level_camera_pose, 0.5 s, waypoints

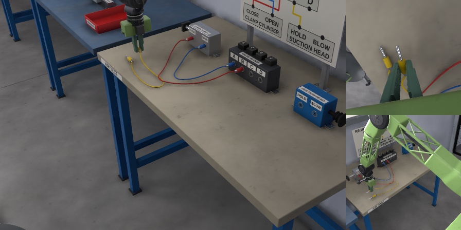R -179 820 1604, 1 100 0, 88 -1 48, 13. Base. Camera 853, -3 58 81, 100 5 0
R455705651501600500588499548013 B500500500

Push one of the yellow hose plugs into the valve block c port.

R478698632500600500600500507000
